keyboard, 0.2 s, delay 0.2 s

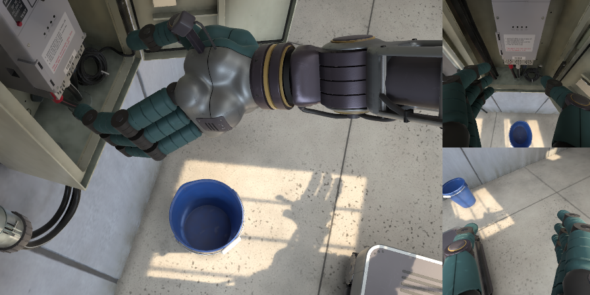R 949 1321 469, -65 58 49, 67 13 73, 202, tips 0 -119 232, 37 116 235, 0 116 235, -37 116 235. L -147 570 345, -88 42 23, 25 0 97, 130, tips 0 81 232, 37 -77 235, 0 -77 235, -37 -77 235. Camera 1822, 1 92 38, 100 -1 0

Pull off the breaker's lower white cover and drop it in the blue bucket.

L> a25 f3 w7 j1
